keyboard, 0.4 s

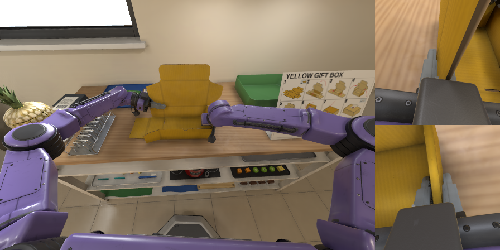R 104 463 435, -5 82 57, 100 2 4, 18. L -126 419 515, 95 30 3, 0 8 -100, 6. Base. Head 2 48. Camera 500, 0 74 67, 100 0 0

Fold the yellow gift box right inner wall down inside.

R> x9 L> x6
